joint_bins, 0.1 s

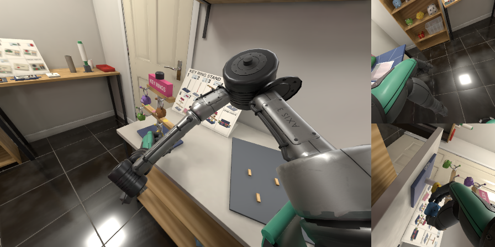R joints 127 21 -132 121 44 -107 65, 503 -197 873, 19 -91 -36, 98 21 -1, 29, tips 12 24 124, 23 68 126, 6 68 126, -10 42 57, -22 41 52. L joints 96 141 -39 127 115 -85 35, 252 463 1117, 11 -17 -98, -82 -57 1, 96, tips 15 12 123, 21 -106 124, 4 -106 125, -13 -107 122, -28 -104 102. Torso joints 162. Base. Head -31 23. Camera 183 -47 1220, 68 -48 -56, -50 -86 12

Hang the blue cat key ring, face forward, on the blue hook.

128 128 128 128 128 128 128 39 127 126 129 128 129 129 128 130 129 128 128 128 128 128 128 128 128 128 128 128 128 128 255 128 128 128 128 128 128 128 128 128 128 128 128 128 128 128 128 128 128 128 128 128
